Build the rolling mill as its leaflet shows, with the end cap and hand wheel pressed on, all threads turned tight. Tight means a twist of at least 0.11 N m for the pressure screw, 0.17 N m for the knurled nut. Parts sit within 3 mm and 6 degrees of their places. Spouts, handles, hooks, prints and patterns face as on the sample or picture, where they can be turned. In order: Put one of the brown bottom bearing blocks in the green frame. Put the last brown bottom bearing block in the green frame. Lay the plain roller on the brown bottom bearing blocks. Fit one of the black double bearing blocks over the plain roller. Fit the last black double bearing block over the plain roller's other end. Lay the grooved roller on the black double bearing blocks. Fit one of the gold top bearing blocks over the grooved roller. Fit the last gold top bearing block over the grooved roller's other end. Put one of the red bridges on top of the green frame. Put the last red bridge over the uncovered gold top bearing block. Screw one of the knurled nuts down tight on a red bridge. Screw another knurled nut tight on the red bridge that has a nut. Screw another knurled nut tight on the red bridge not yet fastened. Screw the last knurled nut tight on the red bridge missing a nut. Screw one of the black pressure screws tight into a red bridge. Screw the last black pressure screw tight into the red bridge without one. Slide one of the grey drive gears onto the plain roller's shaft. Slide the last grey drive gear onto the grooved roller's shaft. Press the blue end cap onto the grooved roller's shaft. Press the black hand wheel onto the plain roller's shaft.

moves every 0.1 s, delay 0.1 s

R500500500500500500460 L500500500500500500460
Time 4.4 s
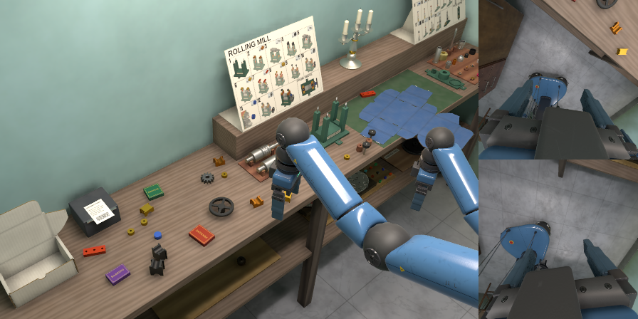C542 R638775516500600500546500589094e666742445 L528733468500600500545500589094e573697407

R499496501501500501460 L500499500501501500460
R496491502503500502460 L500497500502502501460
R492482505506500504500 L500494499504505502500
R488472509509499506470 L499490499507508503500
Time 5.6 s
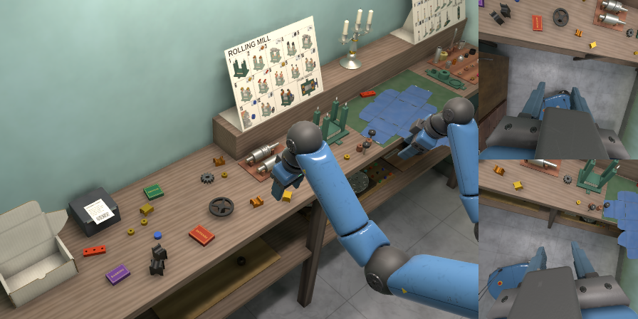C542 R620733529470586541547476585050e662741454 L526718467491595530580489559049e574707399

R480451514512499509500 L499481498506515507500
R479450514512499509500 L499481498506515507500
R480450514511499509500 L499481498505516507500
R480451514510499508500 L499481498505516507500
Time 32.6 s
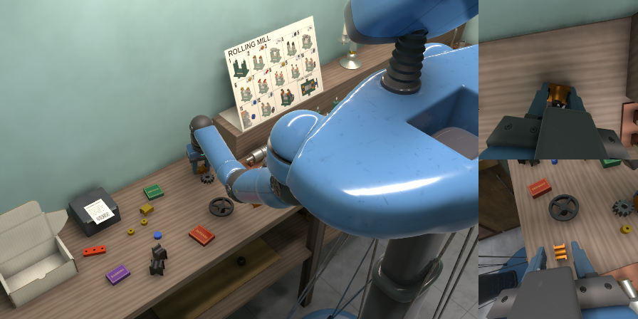C542 R514790537441573467451500587050e608769507 L463803576494599516594500534037e501742494

L499483486500498500500
L498483478500497500500
L497488468500495500500
L495492460500493500500
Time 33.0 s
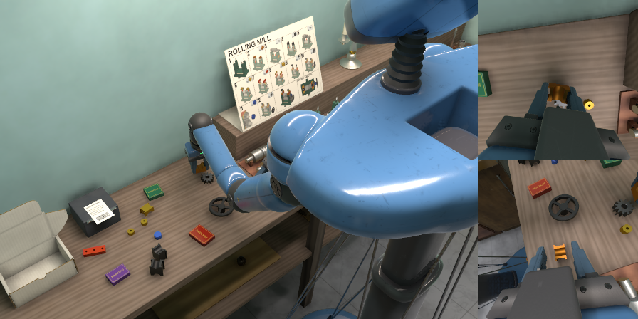C542 R514790537441573467451500587050e608769507 L463796568493598516593500538037e502747489

L496496459500493499500
L496498464500494499500
L497499472499495500500
L498499482499497500500
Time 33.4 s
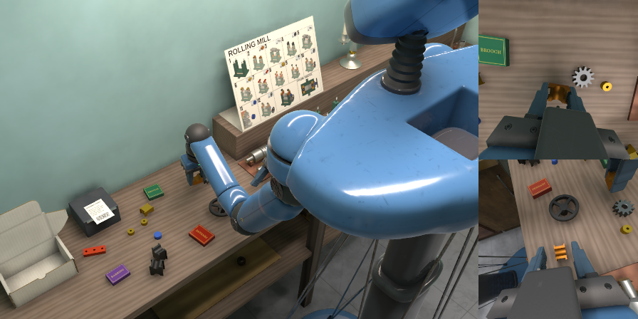C542 R514790536441573467451500587050e608769507 L461794551492598516588499547037e505756477

L499499491
L500499496500499500500
hold
hold
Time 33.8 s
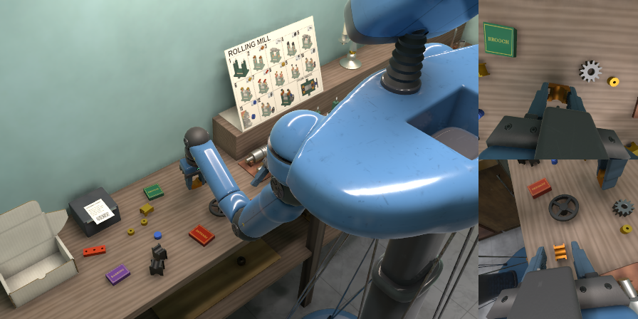C542 R514790537441573467451500587050e608769507 L460794548492599515587500549037e505758473

hold
L500503500
L500508500
L500514500
L500517500
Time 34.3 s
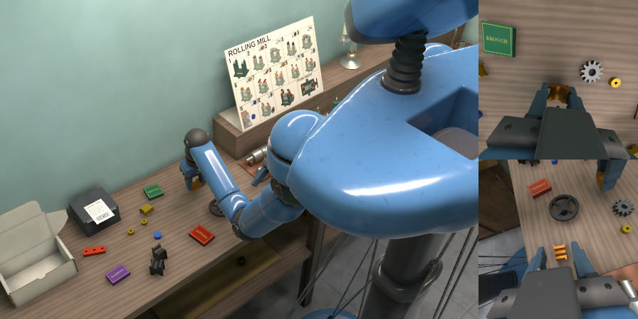C542 R514790537441573467451500587050e608769507 L460796548492599515587500549037e506758473

L500516500
L500513500
L501509500
L501504499
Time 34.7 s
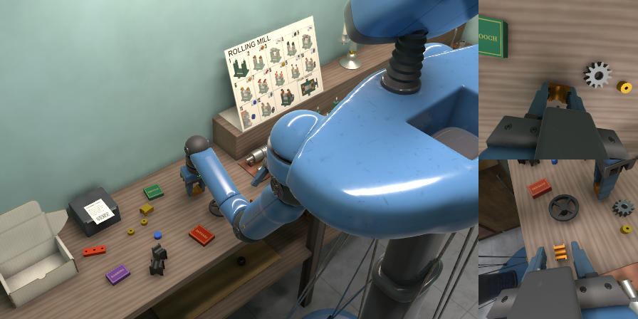C542 R514790537441573467451500587050e608769507 L460803548492599515587500549037e506758472

L500501499
hold
L500500500
hold
L500500500500500500515
hold
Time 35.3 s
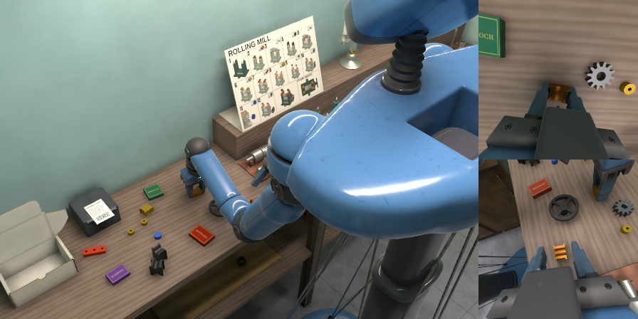C542 R514790537441573467451500587050e608769507 L460804548492599515587500549037e506759472

hold
hold
R501500501
R504500503 L500497500
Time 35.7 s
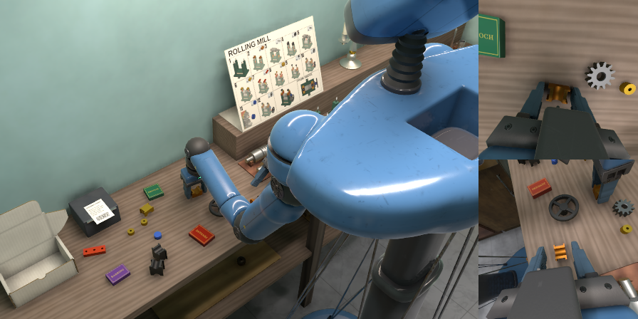C542 R514790537441573467451500587050e608769507 L460804548492599515587500549052e506759472

R507499505 L500493500
R512499509 L500489500499499501500
R516500514 L501487500499496501500
R519500516499500500500 L501488500499492502500
